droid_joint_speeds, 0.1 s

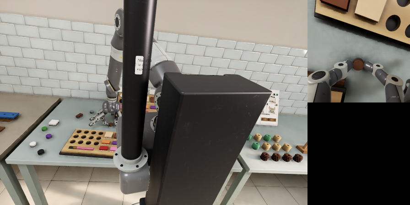R joints -22 55 0 103 2 24 -82, 546 206 26, 0 5 -100, -1 100 5, 25, tips 0 -26 176, 30 124 157, 0 22 178, -30 124 158. Torso joints 879. Base. Camera -347 206 689, 84 -27 -48, -24 -96 11

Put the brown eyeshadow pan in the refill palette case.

[0.00, -0.03, 0.00, 0.01, -0.01, 0.02, 0.00, 0.94, 0.000, 0.019, 0.005, 0.000, -0.013, 0.013, 0.000, -0.012, -0.001, 0.000, -0.019, 0.017, 0.000, 0.000, 0.000, 0.00]
